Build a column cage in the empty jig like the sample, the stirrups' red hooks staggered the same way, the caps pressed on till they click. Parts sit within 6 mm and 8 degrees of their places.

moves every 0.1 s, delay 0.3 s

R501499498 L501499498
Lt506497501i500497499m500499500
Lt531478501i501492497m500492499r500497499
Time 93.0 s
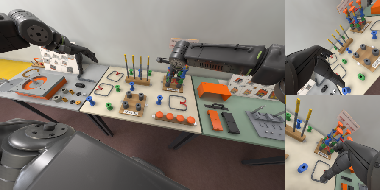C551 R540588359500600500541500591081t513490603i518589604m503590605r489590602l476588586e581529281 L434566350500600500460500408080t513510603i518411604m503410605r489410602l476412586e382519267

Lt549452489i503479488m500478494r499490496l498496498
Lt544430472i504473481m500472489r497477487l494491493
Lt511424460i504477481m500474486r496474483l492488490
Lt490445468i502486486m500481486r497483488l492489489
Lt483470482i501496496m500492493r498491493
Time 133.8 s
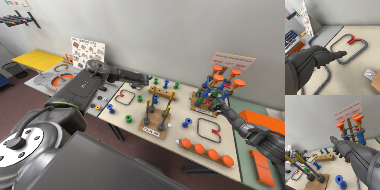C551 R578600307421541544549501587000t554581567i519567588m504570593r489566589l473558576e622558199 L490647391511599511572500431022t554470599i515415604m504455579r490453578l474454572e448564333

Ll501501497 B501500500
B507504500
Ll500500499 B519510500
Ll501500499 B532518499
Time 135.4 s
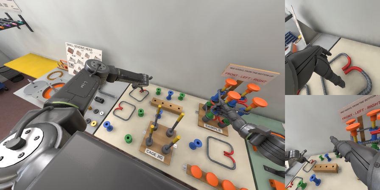C551 R578599306421541545549500587000t554581567i519567588m504570593r489566589l473558576e622558198 L490647391511599512572500431060t513511603i513411604m505463563r491466556l482467550e447564333

hold
L499498498
hold
hold
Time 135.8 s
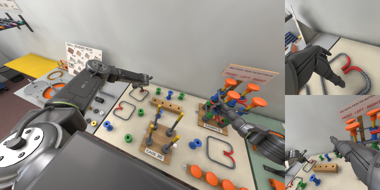C551 R578600307420541544549501587000t554581567i519567588m504570593r489566589l473558576e622558199 L490647391511599511572500431060t513511603i513411604m505463563r491466556l482467550e448564333

hold
hold
L504503501499497501500t500492501i499505501
L508507503498495502500t500488498i499510499
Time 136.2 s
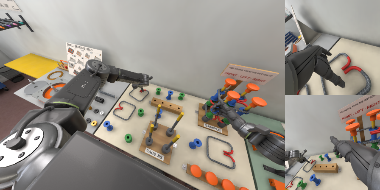C551 R578599307421541544549500587000t554581567i519567588m504570593r489566589l473558576e622558199 L490647391511599511572500431060t513511603i513411604m505463563r491466556l482467550e448564333

L512509503497493503500t500485491i500511495
L513507501497493503500t500488487i500512488
L510504499t500490489i500511488
Lt500490494i500510492
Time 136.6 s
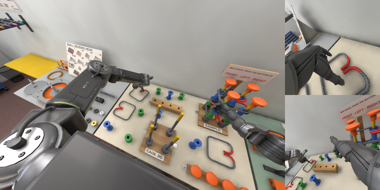C551 R578599307421541544549500587000t554581567i519567588m504570593r489566589l473558576e622558199 L491648392510599511574500433051t513504604i513417605m505463563r491466556l482467550e451566333

Lt500496498i500503497
L499499499500500500500t500497499i500502499
Lt500497499i500503499r500500499
Lt501489497i502512496m500500498r500500498l500500498
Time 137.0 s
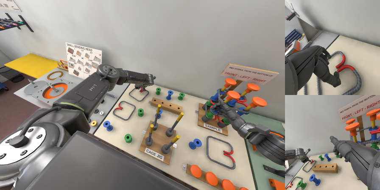C551 R578600307421541544549501587000t554581567i519567588m504570593r489566589l473558576e621558199 L494650392507599508578500437029t513489592i513432592m505463563r491466556l482467550e458569332

L499504499t500497499i500504499m500500499r500500499l500500499
L498513499500499500500t501488497i502512496m500500498r500500498l500500499
L498520499t500505501i499495502m500500501r500500501l500500501
L498523499
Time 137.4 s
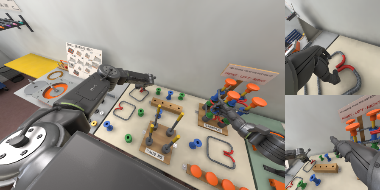C551 R578600307421541544549501587000t554581567i519567588m504570593r489566589l473558576e622558199 L495650392507599508578500437021t513484590i514437591m505463562r491466555l482467550e458569332

L499521500
L499519499
L499515499
hold
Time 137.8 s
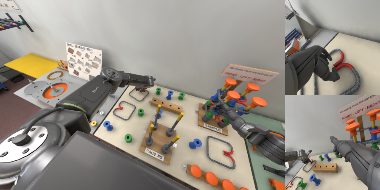C551 R578600307421541544549501587000t554581567i519567588m504570593r489566589l473558576e622558199 L494656392506599508578500438017t514482590i514440591m505464562r491466555l482467550e460573331

hold
hold
hold
Lt500495501i500505501
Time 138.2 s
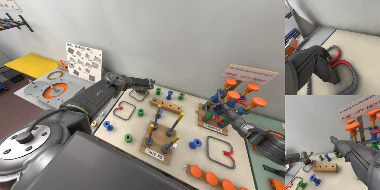C551 R578599307421541544549500587000t554581567i519567588m504570593r489566589l473558576e621558199 L494661392507599508578500438022t514485590i514437591m505463562r491466555l482467550e463577329

Lt501490501i501511501
Lt501489501i501511501
Lt501491500i501510500
L498502499t500496500i500501500
Lt500494496i502511494m500500499r500500499l500500499
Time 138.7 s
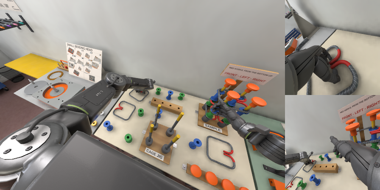C551 R578600307421541544549500587000t554581567i519567588m504570593r489566589l473558576e622558199 L495661392507599509578500438017t514482590i514440591m505463562r491466555l482467550e463577329

Lt502483491i505521487m500500497r500500497l501500498
Lt503475485i506526480
Li506524482m500500497l501499498
Lt504472484i506527481m500500497r500500498l501500498
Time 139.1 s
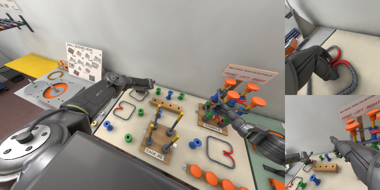C551 R578600307421541545549500587000t554581567i519567588m504570593r489566589l473558576e622558199 L495661392507599508578500438010t514477590i514445591m505463562r491466555l482467550e463577329

L498499499r500500498
L498495499m500500497r500500498l500500498
L497487499
L498475499i507528479m500500497r500500498l500500498e492481509
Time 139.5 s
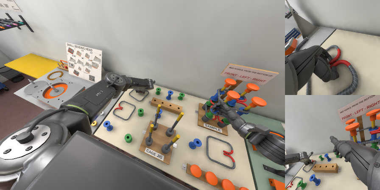C551 R578600307421541545549500587000t554581567i519567588m504570593r489566589l473558576e621558199 L495661392507599508578500438008t514476589i515447590m505463558r491466552l482467547e463577329

L499464496500502500500
L500456492500506500500
L502457485499511501500i507528477m500499498r500499498l500499499
L504462478499517501500
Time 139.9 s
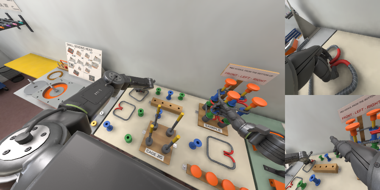C551 R578600306421541544549501587000t554581567i519567588m504570593r489566589l473558576e621558199 L494658391506599508578500438008t514475590i515446591m505463555r492466550l482467545e461575329

L505469473499521501500
L506472471499524501500
L506473471499525501500e474475501
L506472471498525501500r500499499l500499499e476475500
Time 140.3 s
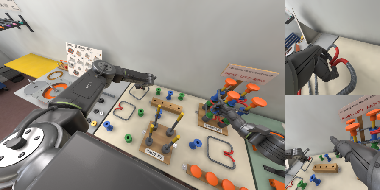C551 R578599306421541544549501587000t554581567i519567588m504570593r489566589l473558576e622558199 L495645388507599508572501430008t515475590i515446592m505463553r492466548l482466544e453564333

L506471471498525501500e477476499
L506470471499524501500e478477497
L506469471499524501500e478478496
L506468472499525501500e478479495
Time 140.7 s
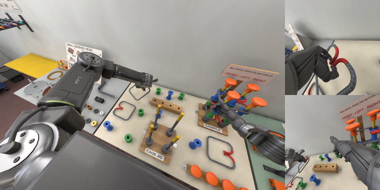C551 R578600306420541544549501587000t554581567i519567588m504570593r489566589l473558576e622558199 L497636378507600505550501413008t515475590i515446592m505462552r492465548l482466544e443556334

L506467472499525501500e478478494
L505467473499525501500
L505467473500525501500
L505467473500525502500
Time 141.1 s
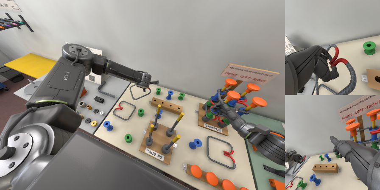C551 R578599306420541544549501587000t554581567i519567588m504570593r489566589l473558576e622558199 L500627369507600502524500403008t515475590i515446592m505462552r492464547l482465543e435548333

L506467473500525502500
L505466473500524502500
L504472478500520501500e485483492
L502482486500513500500
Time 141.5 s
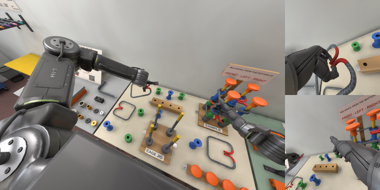C551 R578599307421541544549501587000t554581567i519567588m504570593r489566589l473558576e622558199 L501616360506600500496500400008t515475590i515446592m505462552r492464547l482465543e428541331

L501491494
hold
L500498499
hold
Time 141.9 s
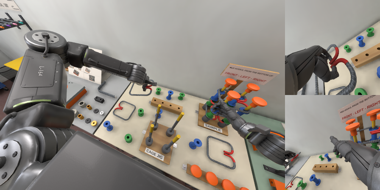C551 R578599307421541544549501587000t554581567i519567588m504570593r489566589l473558576e622558199 L503607353505600499473500404008t515475590i515446592m505462552r492464547l482465543e423536328

L499497497500501501500
L501489490500508501500
L503479482500515501500
L505471476500521501500
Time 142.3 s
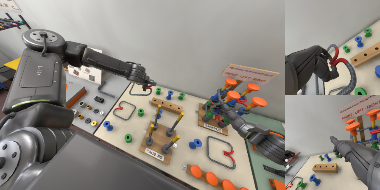C551 R578599307421541544549501587000t554581567i519567588m504570593r489566589l473558576e622558199 L503607353505600499471500404008t515475590i515446592m505462552r492464547l482465543e423536328

L505469473501524501500
L506470473501525501500
L506471473501525501500
L506472472500524501500e492485491
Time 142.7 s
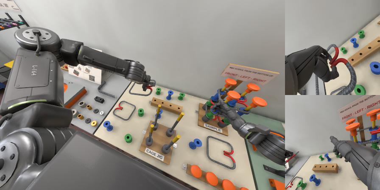C551 R578599307421541544549501587000t554581567i519567588m504570593r489566589l473558576e622558199 L504602348504600498459500409008t515475590i515446592m505462552r492464547l482465543e420534326

L506473471500524501500
L506474471501524501500
L506475470501525501500
L507477470501525501500
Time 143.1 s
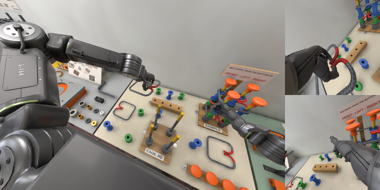C551 R579599307421541544549501587000t554581567i519567588m504570593r489566589l473558576e622558199 L506592340502600498435500424008t515475590i515446592m505462552r492464547l482465543e416530323

L507480469501525501500
L508482469501524501500
L508484468501524501500e503491499
L508486468501524500500e505490499
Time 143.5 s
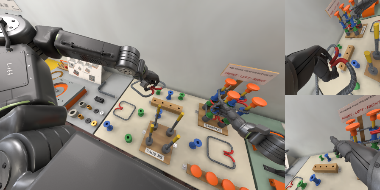C551 R579599307421541544549501587000t554581567i519567588m504570593r489566589l473558576e622558199 L508584330500600499416500445008t515475590i515446592m505462552r492464547l482465543e414526321

L508488466501525500500
L508491466501525500500
L509494465500525500500
L509497464501524500500
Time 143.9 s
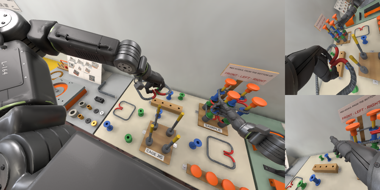C551 R579599307421541544549501587000t554581567i519567588m504570593r489566589l473558576e622558199 L511579320499600500405499470008t515475590i515446592m505462552r492464547l482465543e415524320

L510500463501524500500
L510503462501524500500
L511506461501525500500
L511508461501524500500
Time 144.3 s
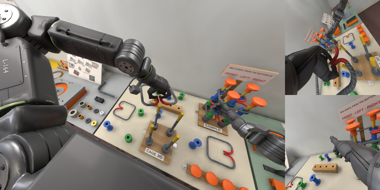C551 R579600307421541544549501587000t554581567i519567588m504570593r489566589l473558576e622558199 L514577309499600502400499498008t515475590i515446592m505462552r492464547l482465543e418522321

L511510462500523500500e530500511
L509510468500519500500e527500509
L506508475500515499500t503474484i507529476r500499500e521501506
L503505485
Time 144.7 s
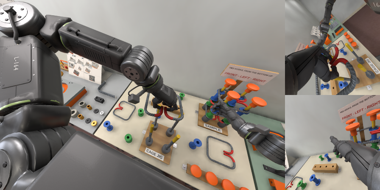C551 R578600307421541544549501587000t554581567i519567588m504570593r489566589l473558576e622558199 L518579297500600503403499526008t515475590i515446592m505462552r492464547l482465543e426522325

L500501492500504499500
L499500497
hold
hold
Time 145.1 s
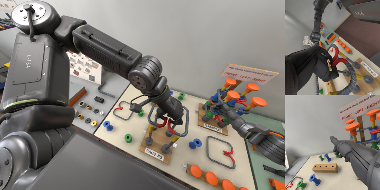C551 R578600307421541544549501587000t554581567i519567588m504570593r489566589l473558576e621558199 L520582288501600504410499543008t515475590i515446592m505462552r492464547l482465543e433522327

hold
L499505499500498498500
L499511499499497497500
L499518499499497497500
L499522499
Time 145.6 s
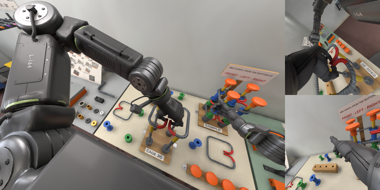C551 R578600307421541544549501587000t554581567i519567588m504570593r489566589l473558576e622558199 L521582287501600503410499544008t515475590i515446592m505462552r492464547l482465543e434522327

L498524499
L499526499
L499530499499501500500e509516507
L499536500498501501500e511521508
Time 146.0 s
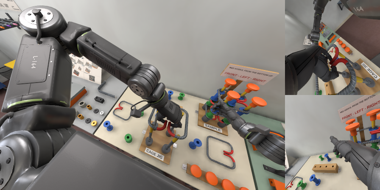C551 R578599307421541544549501587000t554581567i519567588m504570593r489566589l473558576e622558199 L521588287503600502409502542008t514475590i515446592m505462552r492464547l482465543e434524328

L499541500497502502500e511525509
L499544500496502502500e511530509
L499547500e511534508
L499550499498501501500
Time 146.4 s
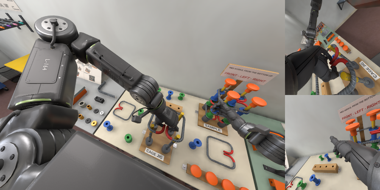C551 R578600307421541545549500587000t554581567i519567588m504570593r489566589l473558576e622558199 L521598287503600501409502542008t514475590i515446592m505462552r492464547l482465543e437530331

L498553499
L498554499
L498554499
L498553498500500499500
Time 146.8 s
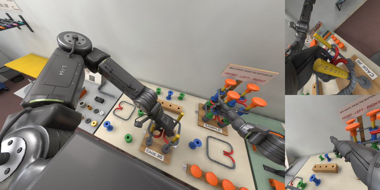C551 R578600307421541545549501587000t554581567i519567588m504570593r489566589l473558576e622558199 L521614287501600497410502544008t514475590i515446592m505462552r492464547l482465543e441541333

L499546499
L499537499
L499527499
L499521499
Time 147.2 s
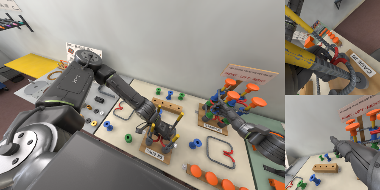C551 R578600307421541545549501587000t554581567i519567588m504570593r489566589l473558576e622558199 L521633287500600496410502544008t515475590i515446592m505462552r492464547l482465543e443556334

L499513499
hold
L499501500
hold
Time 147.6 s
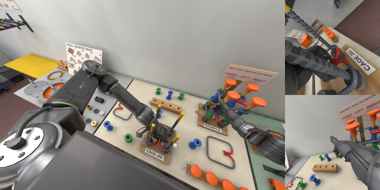C551 R578600307421541544549501587000t554581567i519567588m504570593r489566589l473558576e622558199 L521644287501600496410502544008t515475590i515446592m505462552r492464547l482465543e443566333

hold
hold
hold
hold
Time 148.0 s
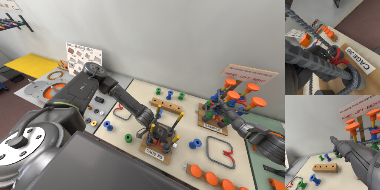C551 R578600307421541544549501587000t554581567i519567588m504570593r489566589l473558576e622558199 L521646287501600496410502544008t515475590i515446591m505462552r492464547l482465543e443567333

Rt503496503i500501503m500499500
Rt510476516i498507511m500492496r500494498l500498500
Rt502450531i496515516m500476487r501481490l502491497
Rt475428535i494518512m501471477r502472477l506480490
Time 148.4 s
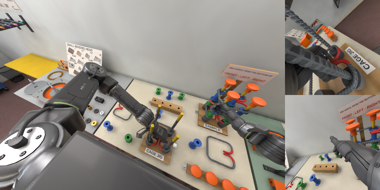C551 R579600307421541544549501587000t554581567i519567588m504570593r489566589l473558576e622558199 L521646287501600496410502544008t515475590i515446591m505462552r492464547l482465543e443567333

Rt455431523i495511505m501477477r502476474l508478479
Rt456452509i497506500m501489484r502486479l509485478
Rt473475498r501495489
Rm500498495r500499495
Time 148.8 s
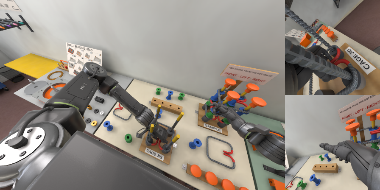C551 R578600307421541544549501587015t558538595i516583604m504549582r490548579l473548573e622558199 L521646287501600496410502544008t515475590i515446591m505462552r492464547l482465543e443567333

Rt495496499m500498496r500499496l501499497
Rt498506501i500497501 L499500499t502480489i505524483
Rt499510498i500492501 Lt501493497i502510496
Rt500514493i500489497 Lt500501500i500500501
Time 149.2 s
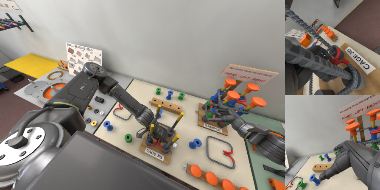C551 R579600307421541544549501587060t515491604i513589604m505538565r491534558l481533552e622558199 L521646287501600496410502544008t515475590i515446591m505462552r492464547l482465543e443567333

Rt500513488i500486490 Lt500501500i500499500
Rt500511488i500488486 Lt499502500i499499500
Rt500510493i500490490 Lt499502499i499499499
Rt500504496i500497495 Lt499506499i499495499m500500502r500501501l500500501
